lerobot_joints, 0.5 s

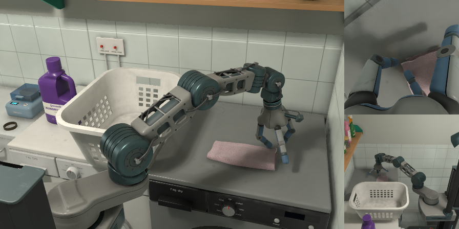R joints 45 -6 59 47 11 64 -159, 603 -500 45, 8 -17 -98, -33 93 -19, 28, tips 0 -24 157, 124 0 138, 0 22 157, -124 0 138. Torso joints 579. Camera -529 -493 811, 81 28 -51, 31 -95 -3
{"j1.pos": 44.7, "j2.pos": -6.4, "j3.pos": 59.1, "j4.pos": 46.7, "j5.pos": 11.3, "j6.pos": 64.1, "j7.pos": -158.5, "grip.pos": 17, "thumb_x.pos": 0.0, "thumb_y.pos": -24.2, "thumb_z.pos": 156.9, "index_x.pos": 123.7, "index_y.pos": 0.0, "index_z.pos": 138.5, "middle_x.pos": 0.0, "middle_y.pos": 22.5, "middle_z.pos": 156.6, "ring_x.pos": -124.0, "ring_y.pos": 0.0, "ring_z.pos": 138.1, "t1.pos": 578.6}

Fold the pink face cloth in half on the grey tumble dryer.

{"j1.pos": 44.7, "j2.pos": -6.4, "j3.pos": 60.6, "j4.pos": 47.3, "j5.pos": 10.3, "j6.pos": 61.9, "j7.pos": -157.8, "grip.pos": 9, "thumb_x.pos": 0.0, "thumb_y.pos": -17.4, "thumb_z.pos": 156.0, "index_x.pos": 122.4, "index_y.pos": 0.0, "index_z.pos": 138.5, "middle_x.pos": 0.0, "middle_y.pos": 14.7, "middle_z.pos": 155.0, "ring_x.pos": -122.7, "ring_y.pos": 0.0, "ring_z.pos": 139.7, "t1.pos": 578.6}
